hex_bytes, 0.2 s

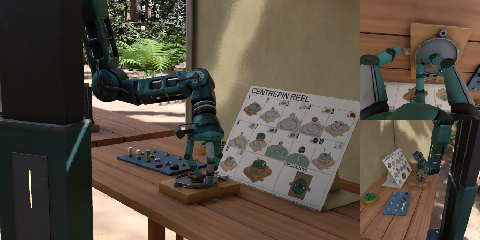R 69 406 1416, 0 100 0, -17 0 99, 41, tips 0 -56 153, 13 8 152, -12 7 152. Base. Camera 477, 0 18 98, 100 -1 0

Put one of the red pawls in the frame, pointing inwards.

7E58117FA7ED7E3788D3C800800800800800800800800800800800800
